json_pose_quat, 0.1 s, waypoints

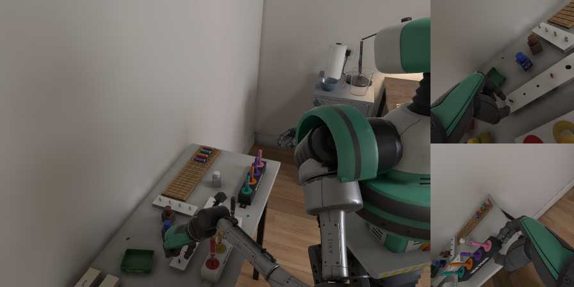R 584 25 105, -45 84 -30, 86 32 -40, 27, tips 15 26 124, 24 68 125, 6 67 125, -10 40 66, -22 39 60. L 170 514 63, 0 0 -100, -57 -82 0, 5, tips 15 -32 124, 16 -61 125, 6 -44 74, -10 -40 66, -21 -40 59. Base. Camera -469 573 840, 82 -20 -54, -24 -97 0
{"right": {"position": [0.584, 0.025, 0.105], "rotation": [0.562, -0.551, -0.587, -0.190], "gripper": 0.027, "thumb": [0.015, 0.026, 0.124], "index": [0.024, 0.068, 0.125], "middle": [0.006, 0.067, 0.125], "ring": [-0.010, 0.040, 0.066], "little": [-0.022, 0.039, 0.060]}, "left": {"position": [0.170, 0.514, 0.063], "rotation": [0.001, 0.954, -0.299, 0.000], "gripper": 0.005, "thumb": [0.015, -0.032, 0.124], "index": [0.016, -0.061, 0.125], "middle": [0.006, -0.044, 0.074], "ring": [-0.010, -0.040, 0.066], "little": [-0.021, -0.040, 0.059]}, "base": [0.000, 0.000, 0.000]}

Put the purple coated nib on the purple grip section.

{"right": {"position": [0.583, 0.024, 0.105], "rotation": [0.561, -0.553, -0.585, -0.192], "gripper": 0.028, "thumb": [0.015, 0.025, 0.124], "middle": [0.007, 0.068, 0.125], "ring": [-0.010, 0.040, 0.065], "little": [-0.022, 0.040, 0.059]}, "left": {"position": [0.177, 0.523, 0.040], "thumb": [0.015, -0.033, 0.124], "index": [0.015, -0.061, 0.126], "ring": [-0.010, -0.040, 0.065]}}
